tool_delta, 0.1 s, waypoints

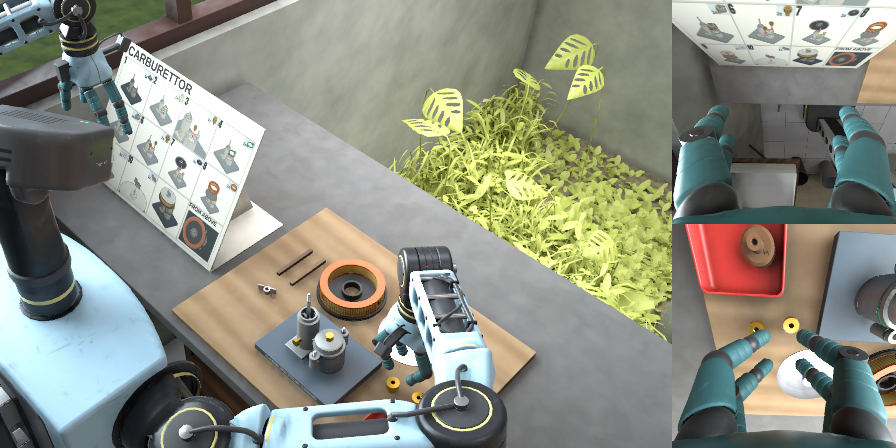R 155 972 701, 0 100 0, -76 0 65, 26, tips 19 -22 131, 19 21 131, -19 21 131, -19 -21 131. L -392 779 1077, 0 100 0, 73 0 -69, 112, tips 19 66 131, 19 -66 131, -19 -66 131, -19 66 131. Base. Camera 1054, 3 69 72, 100 -4 0

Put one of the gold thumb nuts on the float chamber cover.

R494472522501500450501t500500499i500501500m500501500r500499500 L500500500500500500500 B500500500
